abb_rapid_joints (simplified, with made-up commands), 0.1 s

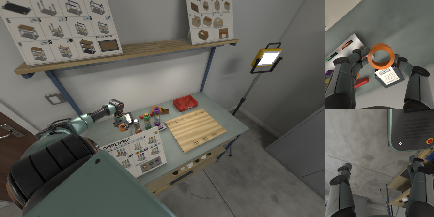R joints -25 3 45 1 -12 -87, 73 -277 641, 14 -4 -99, 5 100 -4, 126, tips 0 -75 146, 12 74 147, -12 74 147. L joints -9 61 81 59 -77 -72, 365 607 1003, -3 7 -100, -43 90 7, 50, tips 0 38 145, 12 -29 146, -12 -29 146. Torso joints 933. Base. Head 35 43. Camera 118 49 1699, 60 42 -69, 57 -82 0
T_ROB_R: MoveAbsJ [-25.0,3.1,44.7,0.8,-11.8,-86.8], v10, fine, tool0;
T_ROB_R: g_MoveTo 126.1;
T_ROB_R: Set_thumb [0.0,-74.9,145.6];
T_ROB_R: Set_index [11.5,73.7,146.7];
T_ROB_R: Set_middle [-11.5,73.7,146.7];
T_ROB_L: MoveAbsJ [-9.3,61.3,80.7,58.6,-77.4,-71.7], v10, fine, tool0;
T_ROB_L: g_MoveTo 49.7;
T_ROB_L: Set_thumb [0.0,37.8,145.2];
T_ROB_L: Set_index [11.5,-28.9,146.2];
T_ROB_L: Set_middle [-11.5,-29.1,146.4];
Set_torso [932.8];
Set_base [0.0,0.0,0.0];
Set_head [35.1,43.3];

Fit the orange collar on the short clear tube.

T_ROB_R: MoveAbsJ [-25.0,3.1,44.8,0.8,-11.8,-86.8], v10, fine, tool0;
T_ROB_R: Set_index [11.5,73.6,146.8];
T_ROB_L: MoveAbsJ [-1.2,58.8,84.8,52.8,-87.9,-69.8], v400, fine, tool0;
T_ROB_L: g_MoveTo 34.7;
T_ROB_L: Set_thumb [0.0,9.4,137.5];
T_ROB_L: Set_index [11.5,-6.9,140.1];
T_ROB_L: Set_middle [-11.5,-6.2,139.5];
Set_head [35.0,43.3];
